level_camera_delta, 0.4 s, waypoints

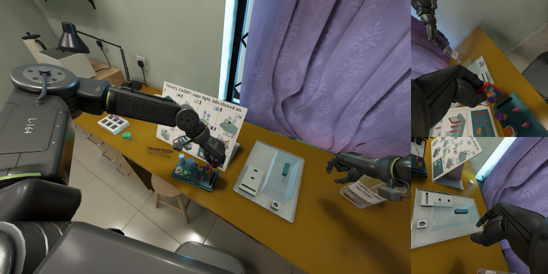R 382 404 202, 0 100 0, -24 0 97, 9, tips 12 24 104, 13 54 105, 6 37 63, -8 33 55, -18 33 50. L 28 459 276, 0 100 0, -92 0 38, 2, tips 13 -30 104, 20 -45 105, 5 -45 105, -9 -36 47, -18 -36 43. Base. Head 14 49. Camera 1368, 0 75 66, 100 0 0

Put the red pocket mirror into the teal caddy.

R500500499500498501499t500500500i501500500m500500500r500500500l500500499 L500546500500500500498t502487495i498507497m500507497r500500500l500500500 B500500501 E499500
